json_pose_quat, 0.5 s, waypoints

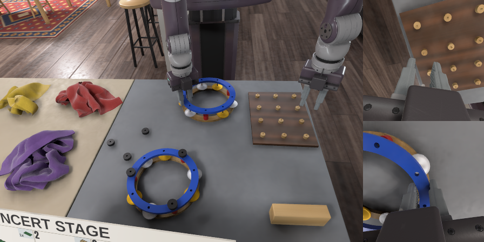R 355 -74 52, 0 0 -100, 48 -88 0, 21. L 417 315 106, 0 0 -100, -41 -91 0, 28. Base. Camera 976 57 592, -68 -17 -71, -14 98 -10
{"right": {"position": [0.355, -0.074, 0.052], "rotation": [0.001, 0.969, 0.249, 0.000], "gripper": 0.021}, "left": {"position": [0.417, 0.315, 0.106], "rotation": [0.000, 0.977, -0.211, 0.001], "gripper": 0.028}, "base": [0.000, 0.000, 0.000]}

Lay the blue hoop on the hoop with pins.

{"right": {"position": [0.355, -0.075, 0.040], "rotation": [0.001, 0.969, 0.249, -0.002], "gripper": 0.032}}
